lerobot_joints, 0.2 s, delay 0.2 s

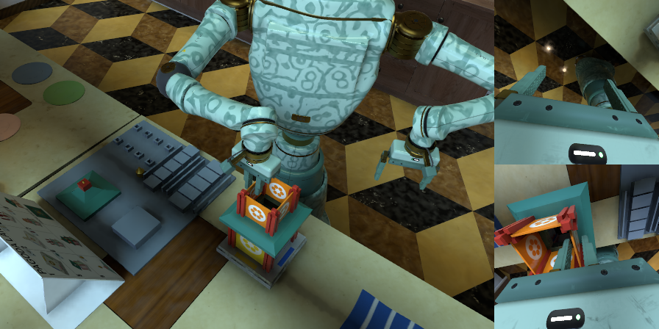R joints 82 21 -75 88 120 -124 -48, 501 -78 248, 0 0 -100, -41 -91 0, 21. L joints 79 72 -82 131 -132 106 -154, 348 296 218, -1 -1 -100, 0 -100 1, 110. Torso joints 358. Base. Camera 1108 12 1009, -66 -12 -74, -23 97 5
{"right_j1.pos": 82.5, "right_j2.pos": 20.6, "right_j3.pos": -74.8, "right_j4.pos": 88.0, "right_j5.pos": 120.0, "right_j6.pos": -123.5, "right_j7.pos": -48.4, "right_grip.pos": 19, "left_j1.pos": 78.5, "left_j2.pos": 72.0, "left_j3.pos": -81.7, "left_j4.pos": 131.2, "left_j5.pos": -132.2, "left_j6.pos": 105.5, "left_j7.pos": -154.3, "left_grip.pos": 100, "t1.pos": 358.0, "forward.pos": 0.0, "left.pos": 0.0, "turn_left.pos": 0.0}

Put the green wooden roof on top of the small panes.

{"right_j1.pos": 90.6, "right_j2.pos": 26.9, "right_j3.pos": -75.5, "right_j4.pos": 91.4, "right_j5.pos": 131.1, "right_j6.pos": -127.4, "right_j7.pos": -45.5, "right_grip.pos": 42, "left_j1.pos": 78.6, "left_j2.pos": 72.0, "left_j3.pos": -81.7, "left_j4.pos": 131.2, "left_j5.pos": -132.2, "left_j6.pos": 105.5, "left_j7.pos": -154.2, "left_grip.pos": 100, "t1.pos": 358.0, "forward.pos": 0.0, "left.pos": 0.0, "turn_left.pos": 0.0}
